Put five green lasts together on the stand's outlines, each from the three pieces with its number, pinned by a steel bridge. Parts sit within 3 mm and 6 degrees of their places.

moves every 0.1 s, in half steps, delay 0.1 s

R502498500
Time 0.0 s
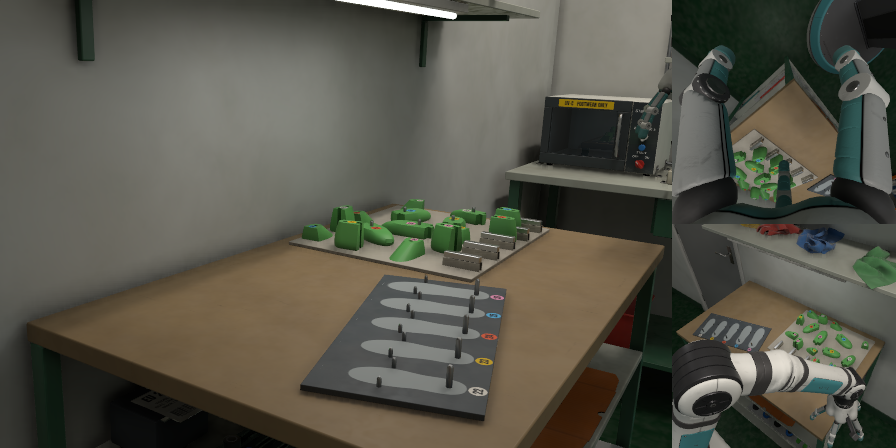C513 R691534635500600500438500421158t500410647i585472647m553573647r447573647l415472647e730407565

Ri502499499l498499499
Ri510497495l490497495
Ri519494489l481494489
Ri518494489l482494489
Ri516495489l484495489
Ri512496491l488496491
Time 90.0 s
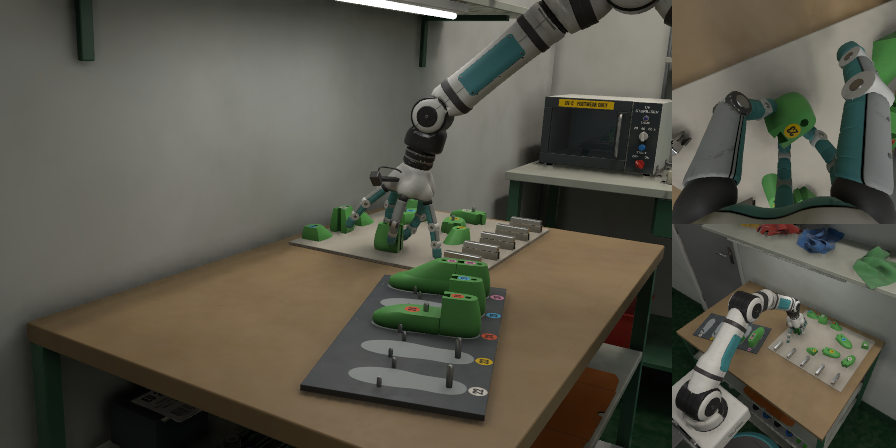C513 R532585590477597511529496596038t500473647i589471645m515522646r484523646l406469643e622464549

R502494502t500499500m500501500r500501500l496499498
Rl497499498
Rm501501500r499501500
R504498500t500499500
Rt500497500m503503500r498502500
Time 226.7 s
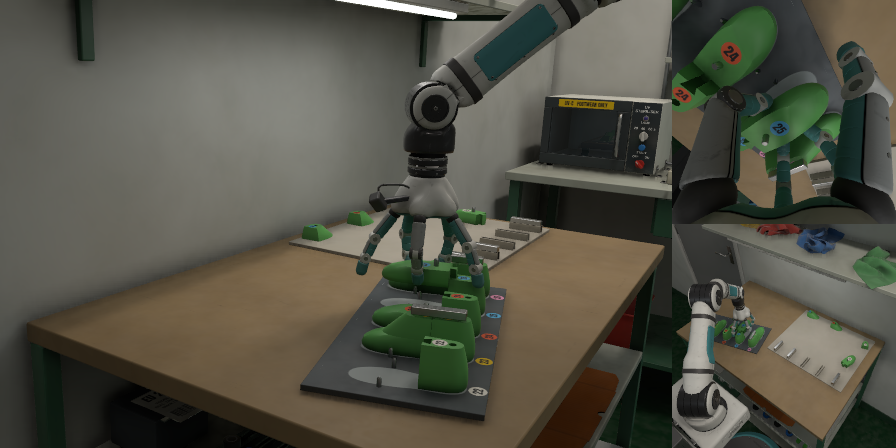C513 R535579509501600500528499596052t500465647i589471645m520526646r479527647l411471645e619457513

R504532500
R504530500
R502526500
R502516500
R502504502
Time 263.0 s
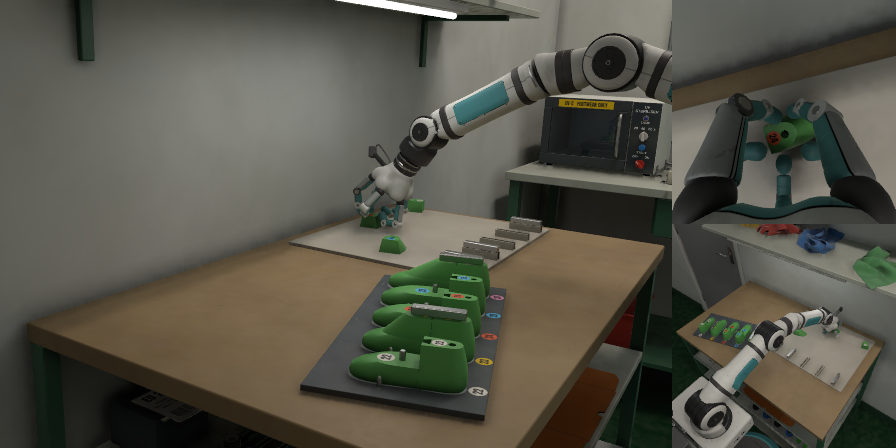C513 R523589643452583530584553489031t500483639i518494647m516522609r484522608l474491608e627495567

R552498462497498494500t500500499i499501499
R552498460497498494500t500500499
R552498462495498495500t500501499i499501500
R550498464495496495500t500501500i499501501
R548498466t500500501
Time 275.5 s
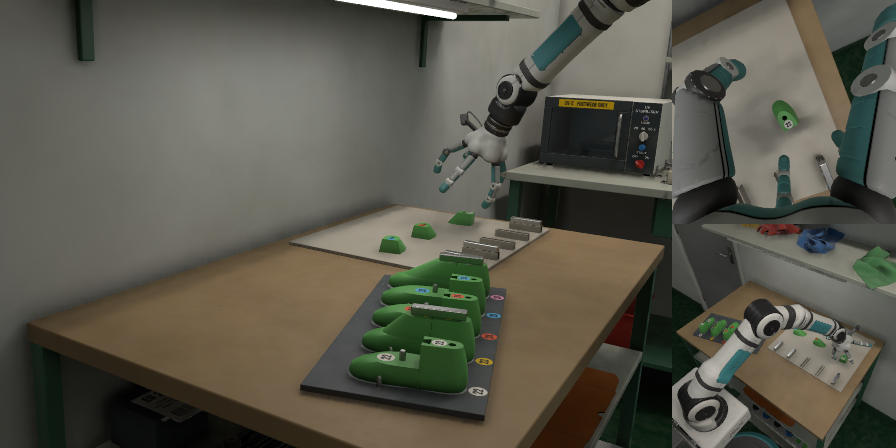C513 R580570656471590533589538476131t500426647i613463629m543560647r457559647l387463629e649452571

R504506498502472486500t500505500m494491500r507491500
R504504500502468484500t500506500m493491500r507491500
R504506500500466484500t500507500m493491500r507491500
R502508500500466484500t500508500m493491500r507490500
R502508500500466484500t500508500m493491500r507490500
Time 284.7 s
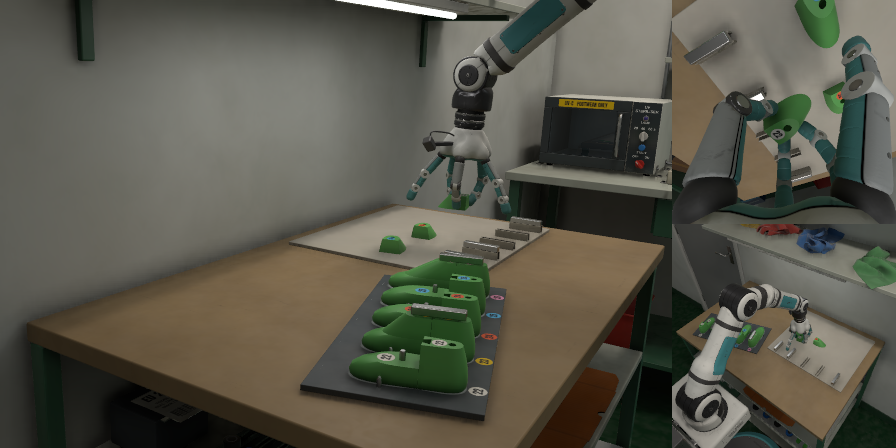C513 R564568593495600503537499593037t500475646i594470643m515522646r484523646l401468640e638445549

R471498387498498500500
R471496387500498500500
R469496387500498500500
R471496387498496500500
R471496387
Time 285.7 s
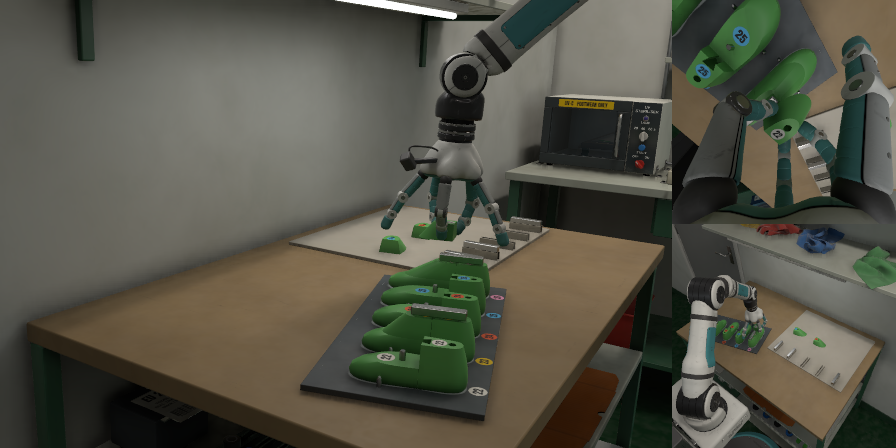C513 R546567529496600502533499594037t500475646i594470643m515522646r484523646l401468640e630443521

R469496387
R471496389498498500500
R471496387
R471496387498498502500
R471496387
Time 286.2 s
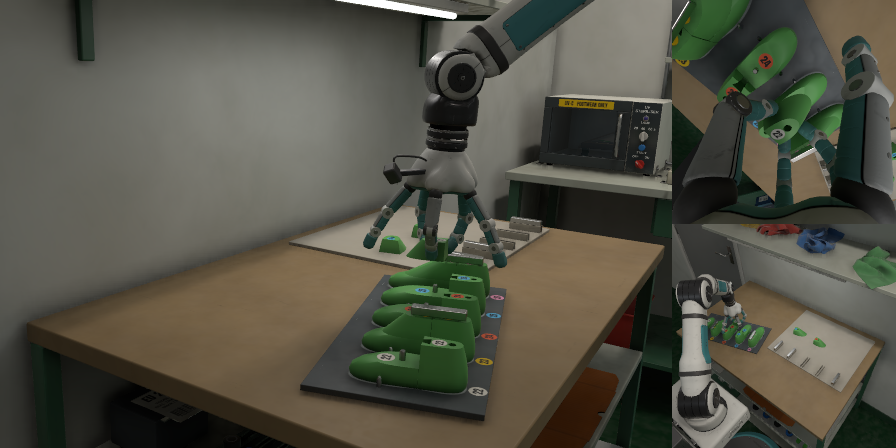C513 R538567497496600502532499595037t500475646i594470643m515522646r484523646l401468640e625449507

R471496387500498500500
R471498387500496500500
R471498389
R471500391
R474506394
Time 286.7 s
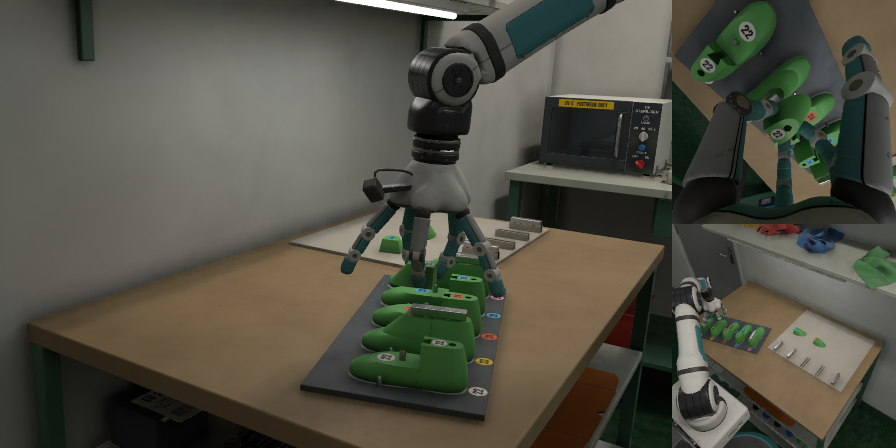C513 R529567465496600503530498595037t500475646i594470643m515522646r484523646l401468640e620461492

R477516410498498500500
R484524431
R491526461
R498522484
R502512498
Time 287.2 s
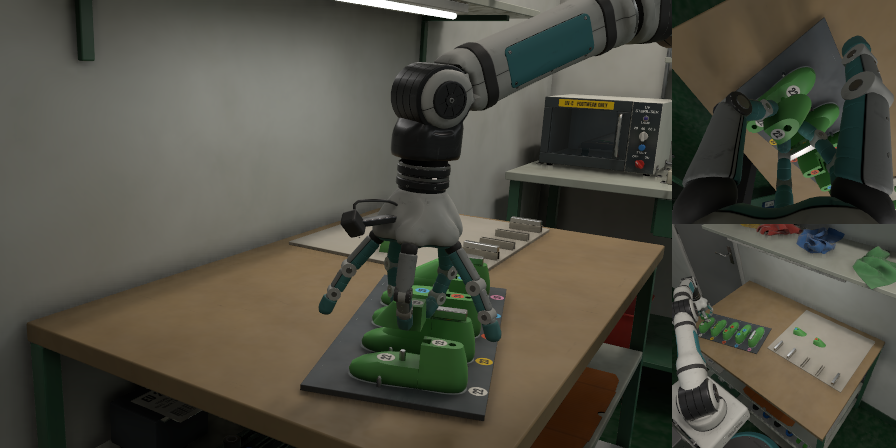C513 R523572443497600502529499596037t500475646i594470643m515521646r484523646l401468640e615480482

hold
hold
hold
R504498502500500502500
hold
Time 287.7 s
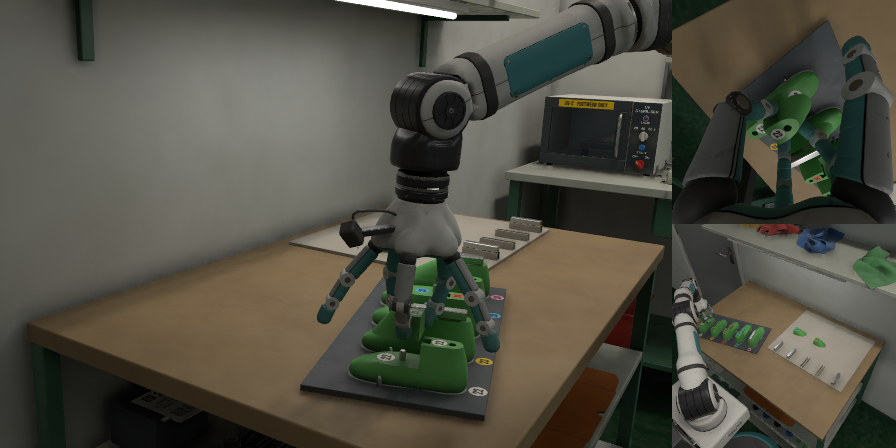C513 R523574443496600502529499596037t500475646i594470643m515521646r484523646l401468640e615482481

hold
hold
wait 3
R504496504
hold
hold
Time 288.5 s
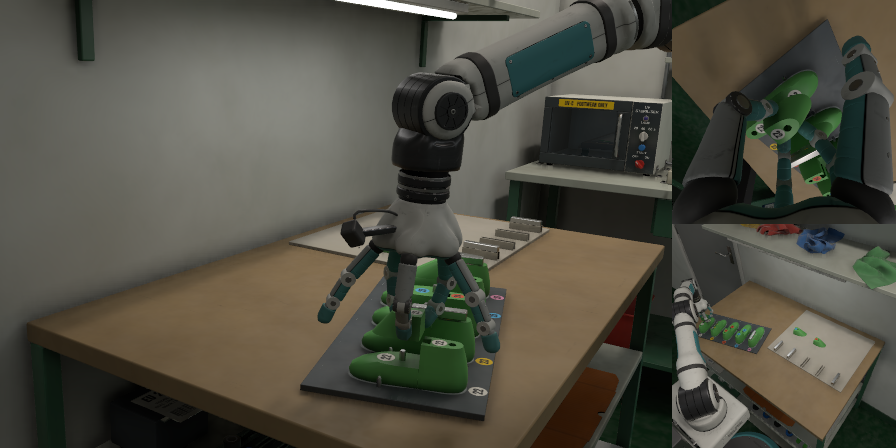C513 R523574443496600502529499596037t500475646i594470643m515521646r484523646l401468640e615481481

hold
hold
R504498502
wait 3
R504500502
R504504502
R504510500
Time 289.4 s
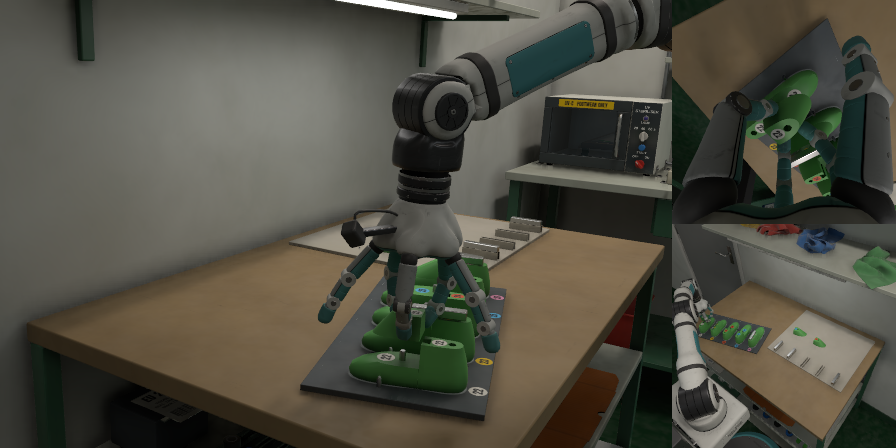C513 R523575443496600502529499596037t500475646i594470643m515521646r484523646l401468640e615480482

R504516500
R506518501
R506516501
R504514500
R504514500
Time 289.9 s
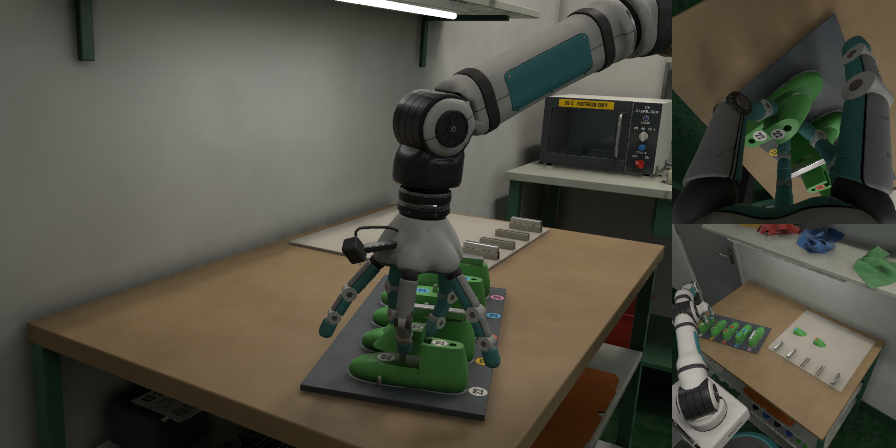C513 R523580443496600502529499596037t500475646i594470643m515521646r484523646l401468640e615483481

R504512502
R504508502
R504504502
R504502500
hold
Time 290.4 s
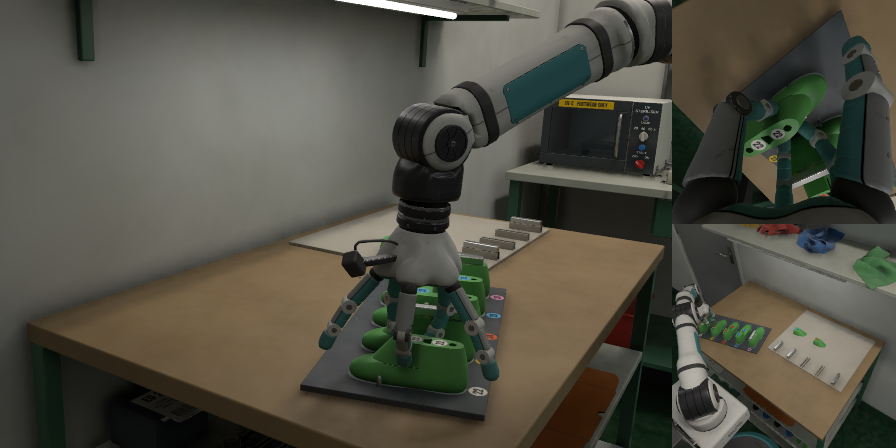C513 R523583443496600502529499596037t500475646i594470643m515521646r484523646l401468640e614484481

hold
R504498502t500505497m498496498r502496498l498499498
R504496502t500502499m499499499r501499499l499500499
Rt500499500m500501500r500501500l501500500
Rr499501500l501500501
Rm501501500
Rt500499500r499501500
Rt500497500m502503500r498502500
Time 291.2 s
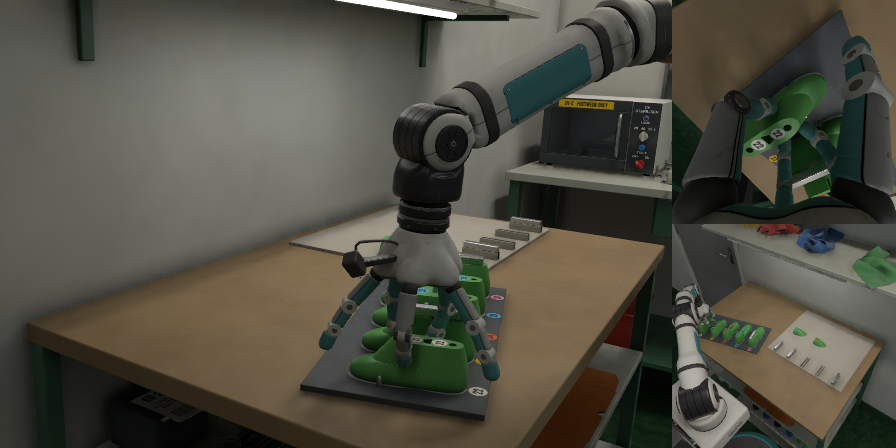C513 R524583443496600502529499596040t500473646i594470643m516523646r484524646l401468640e614484481

Rt500494500i506498496m503504500r497504500l496499497
Ri512496492l491497494
R502496500t500498501i513496491m501501501r499500501l490497492
R502484500t500496501i512496491m503503501r498502501l491497493
R504470502t500493500i508497493m504505500r496505500
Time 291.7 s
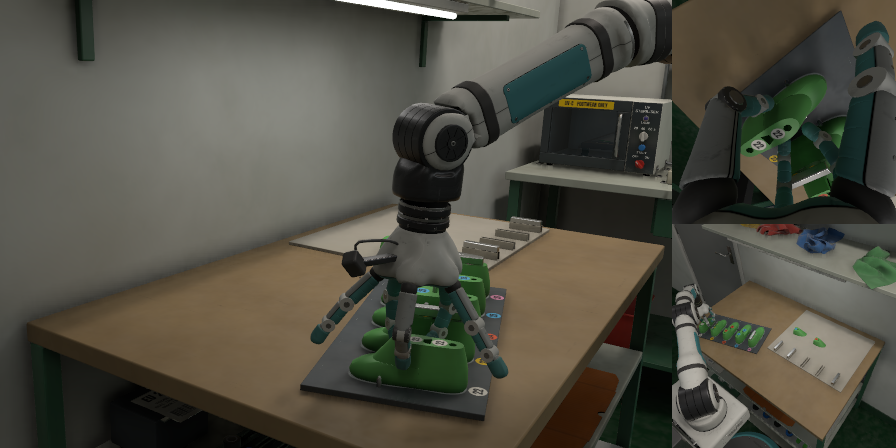C513 R523582443496600502529499596050t500467646i605466636m519527647r481527646l392465633e614484481

R505446509t500490500i506498495m506508500r494508500
R507428521t500491500m505508500r494507500l497499497
R510434553502494500500m504505500
R517458593502488500500
R521480614500482498500l498499498
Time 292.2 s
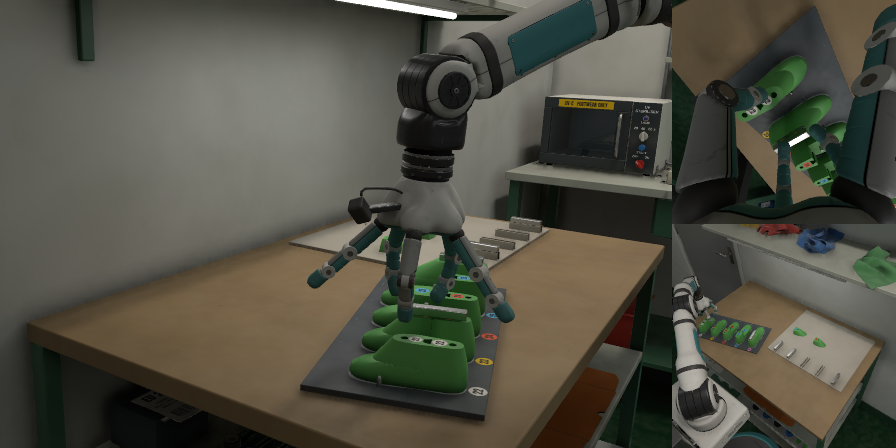C513 R525568451495600503526499597072t500456647i613463629m526535647r474535647l389464631e617473485

R522490618500476498500
R522496616502474498500
R522498616502474498500l499500499
R522500616502472498500
R522500616502472498500
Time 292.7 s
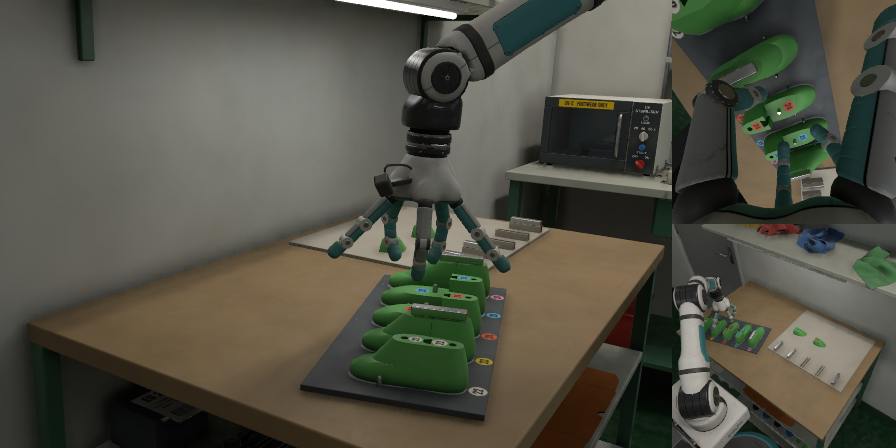C513 R530567484496600502503498600073t500455647i613463629m526536647r474536647l388463630e621457500

R522500616502472500500
R522498618502472500500
R522500618502474498500
R522500616500474498500
R522500616500472498500
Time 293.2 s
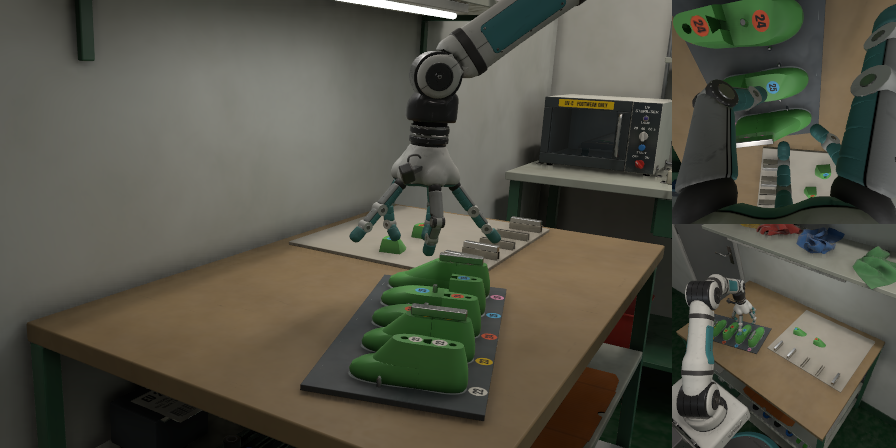C513 R535568517497600501476498597073t500455647i613463629m526536647r474536647l389464631e623451515

R522498616502472498500
R522500616502472498500
R522500616502472500500
R522500616502472500500
R522498616500472498500
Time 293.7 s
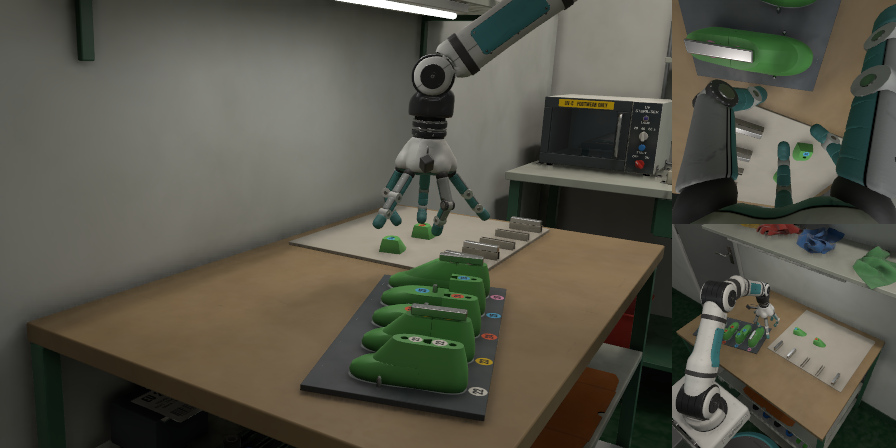C513 R540568549498600501450498587073t500455647i613463629m526536647r474536647l389464631e625450529

R522500616500474498500
R520500616502474500500
R522500616502472500500
R522498618500472500500
R522502618500472498500
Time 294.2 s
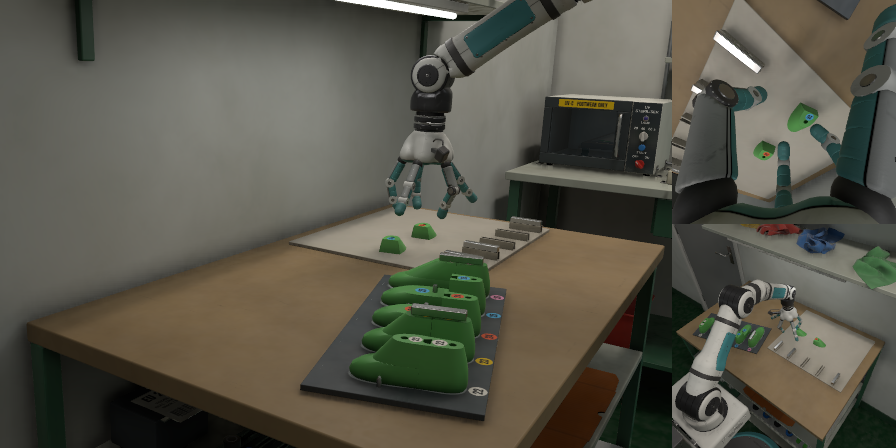C513 R545568585499600500427499569073t500455647i613463629m526536647r474536647l389464631e627456547

R522504616502472498500
R521512612502474500500
R521520608500478500500
R517534591500484500500
R512544567502490500500
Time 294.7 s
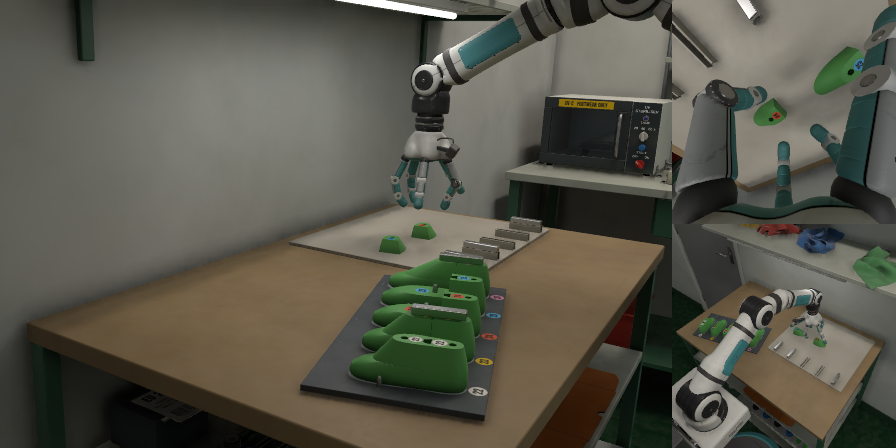C513 R549572613500600499414501551073t500455647i613463629m526536647r474536647l389464631e627466560

R508542537502494500500
R506532513
R502518504
R502506500
hold
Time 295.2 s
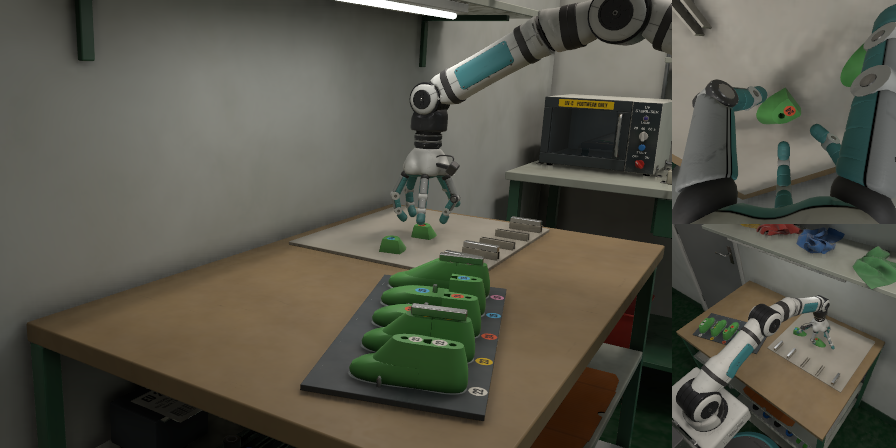C513 R550582621501600500412501548073t500455647i613463629m526536647r474536647l389464631e625476566

hold
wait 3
R502498498
hold
R502498500
hold
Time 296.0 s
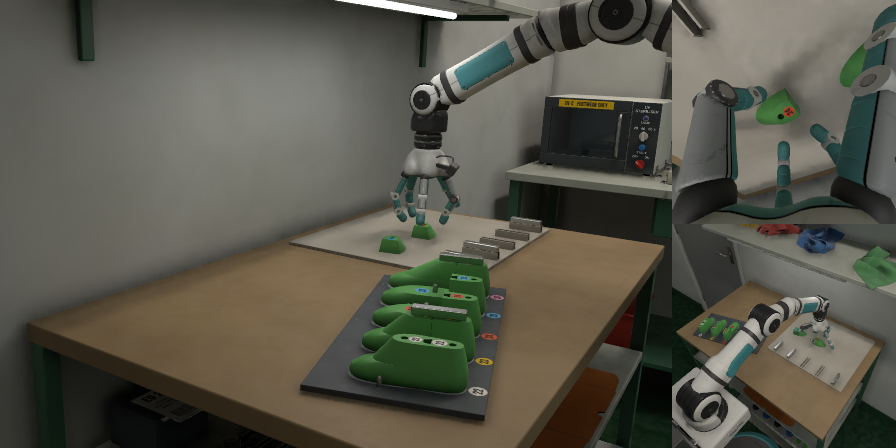C513 R550582620500600500412500548073t500455647i613463629m526536647r474536647l389464631e625476565

Rt500501500m499499500r501500500
R502504500t500504500m497496500r503497500
R502512500t500505500r503496500
R502522500t500505500m497496500r503496500
R502528500t500505500m497496500r503496500
R502528500t500505500m497496500r503496500
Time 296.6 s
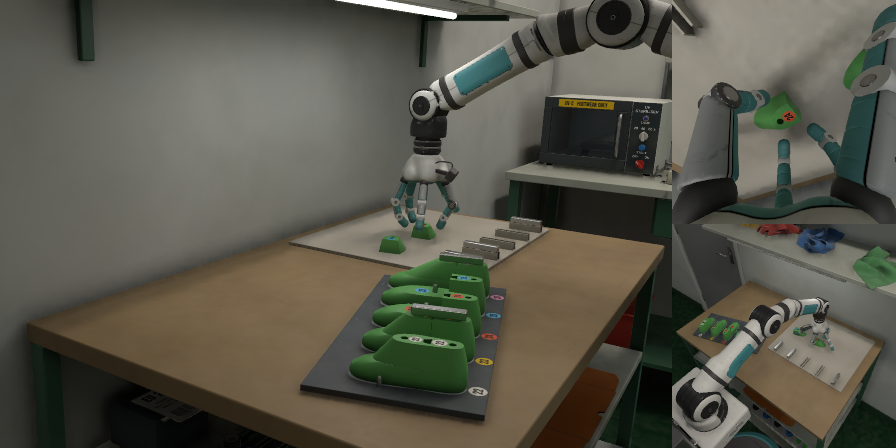C513 R550586620500600500412500548062t500461647i613463629m523531647r477532646l389464631e625478566

R504522500t500505500m497496500r503496500
R504512500t500505500m497496500r503496500
Rt500505500m497496500r503496500
Rt500505500m497496500r503496500
Rt500505500m497496500r503496500
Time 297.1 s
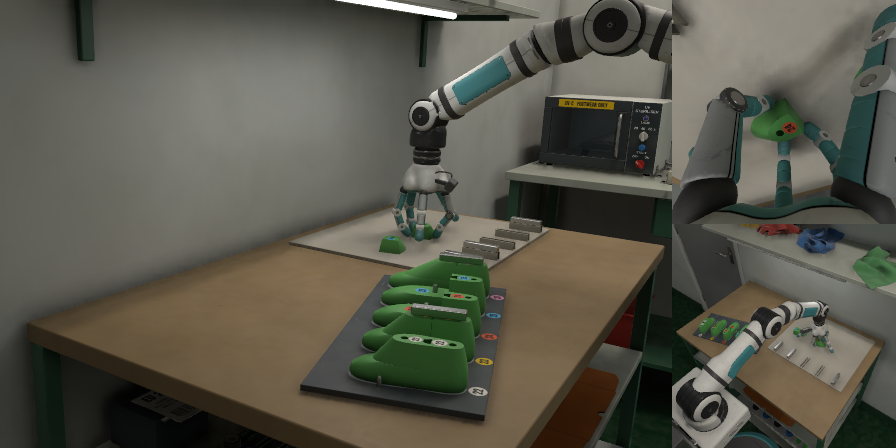C513 R550590620500600500412500548046t500469647i613463629m518525647r481526647l389464631e624481566

Rt500505500m497496500r503496500
Rt500502499m499499499r501499499
R502498500t500505498i499500501m497497498r502497498l499500499
Rt500508496i496501503m496494497r504495497l502501502
Rt500509496i493502506m496493497r504493497l506502505
Rt500509496i494502505l507502506
Ri494502505m496493497l507502505
Ri494502505l506502504
